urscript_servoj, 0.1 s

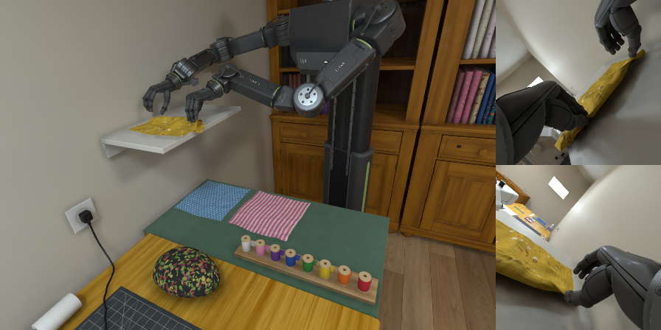R joints 70 59 -80 95 32 -28 54, 659 -267 444, 46 11 -88, 86 19 47, 30, tips 13 18 104, 17 61 106, 4 61 105, -10 61 103, -23 62 92. L joints 45 -12 -58 78 -26 -81 63, 591 -135 422, 47 3 -88, -88 -5 -47, 0, tips 13 -33 105, 19 -42 105, 3 -38 106, -10 -38 103, -23 -40 92. Torso joints 934. Base. Camera 927 704 673, -49 -75 -45, -81 58 -9
servoj([1.2223, 1.0338, -1.4037, 1.6571, 0.5546, -0.4937, 0.9421]) # right
rq_move(159) # right
set_thumb([0.013, 0.018, 0.104]) # right
set_index([0.017, 0.061, 0.106]) # right
set_middle([0.004, 0.061, 0.105]) # right
set_ring([-0.010, 0.061, 0.103]) # right
set_little([-0.023, 0.062, 0.092]) # right
servoj([0.7863, -0.2170, -1.0192, 1.3571, -0.4468, -1.4168, 1.0989]) # left
rq_move(255) # left
set_thumb([0.013, -0.033, 0.105]) # left
set_index([0.019, -0.042, 0.105]) # left
set_middle([0.003, -0.038, 0.106]) # left
set_ring([-0.010, -0.038, 0.103]) # left
set_little([-0.023, -0.040, 0.092]) # left
set_torso([0.934])
set_base([0.000, 0.000, 0.0000])

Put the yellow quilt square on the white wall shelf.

set_index([0.017, 0.061, 0.105]) # right
set_little([-0.024, 0.062, 0.092]) # right
servoj([0.7881, -0.2154, -1.0170, 1.3597, -0.4439, -1.4182, 1.0954]) # left
set_thumb([0.015, -0.054, 0.097]) # left
set_index([0.016, -0.030, 0.101]) # left
set_middle([0.004, -0.032, 0.103]) # left
set_little([-0.024, -0.040, 0.091]) # left
